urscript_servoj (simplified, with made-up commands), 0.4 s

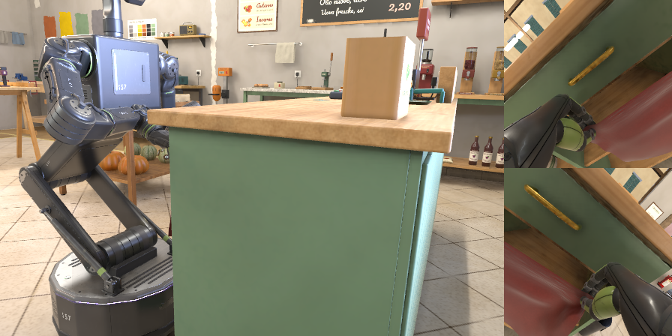R joints 58 32 -104 135 -6 -104 101, 365 -69 684, 33 1 -94, 94 -1 33, 0, tips 16 39 123, 21 54 125, 4 54 124, -12 49 122, -27 51 110. L joints -16 18 -19 142 -13 -70 26, 366 167 687, 33 0 -94, -94 1 -33, 0, tips 16 -39 124, 22 -53 126, 4 -53 125, -12 -47 122, -27 -49 110. Torso joints 245. Camera 1068 -929 948, -46 86 -23, 88 48 2
right: servoj([1.0098, 0.5512, -1.8106, 2.3610, -0.1038, -1.8164, 1.7635])
right: rq_move(255)
right: set_thumb([0.016, 0.039, 0.123])
right: set_index([0.021, 0.054, 0.125])
right: set_middle([0.004, 0.054, 0.124])
right: set_ring([-0.012, 0.049, 0.122])
right: set_little([-0.027, 0.051, 0.110])
left: servoj([-0.2845, 0.3055, -0.3252, 2.4843, -0.2315, -1.2168, 0.4597])
left: rq_move(255)
left: set_thumb([0.016, -0.039, 0.124])
left: set_index([0.022, -0.053, 0.126])
left: set_middle([0.004, -0.053, 0.125])
left: set_ring([-0.012, -0.047, 0.122])
left: set_little([-0.027, -0.049, 0.110])
set_torso([0.245])

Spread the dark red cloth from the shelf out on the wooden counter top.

right: servoj([1.0060, 0.5519, -1.8165, 2.3521, -0.1105, -1.8083, 1.7675])
right: rq_move(254)
right: set_thumb([0.017, 0.046, 0.121])
right: set_index([0.021, 0.050, 0.123])
right: set_middle([0.004, 0.052, 0.124])
right: set_little([-0.027, 0.052, 0.110])
left: servoj([-0.2916, 0.3066, -0.3276, 2.4775, -0.2379, -1.2040, 0.4649])
left: set_thumb([0.016, -0.048, 0.120])
left: set_index([0.021, -0.047, 0.123])
left: set_middle([0.005, -0.050, 0.124])
set_torso([0.287])
